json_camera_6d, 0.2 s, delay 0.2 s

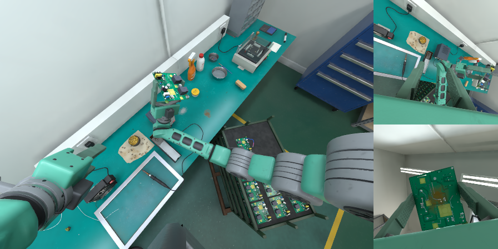R -62 -149 454, 24 -74 -63, -79 22 -57, 99. L -231 83 316, -13 -17 98, 52 -85 -8, 51. Base. Camera 1601, 0 -36 -93
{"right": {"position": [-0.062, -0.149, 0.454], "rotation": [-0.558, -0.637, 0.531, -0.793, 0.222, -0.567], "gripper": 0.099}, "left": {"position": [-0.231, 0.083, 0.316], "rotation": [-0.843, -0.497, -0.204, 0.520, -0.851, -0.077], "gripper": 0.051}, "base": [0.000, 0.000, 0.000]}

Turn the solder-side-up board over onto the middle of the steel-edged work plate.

{"right": {"position": [-0.144, -0.096, 0.399], "rotation": [-0.567, -0.611, 0.553, -0.806, 0.550, -0.219], "gripper": 0.090}, "left": {"position": [-0.207, 0.031, 0.291], "rotation": [-0.823, -0.518, -0.234, 0.557, -0.817, -0.147], "gripper": 0.051}, "base": [0.000, 0.000, 0.000]}
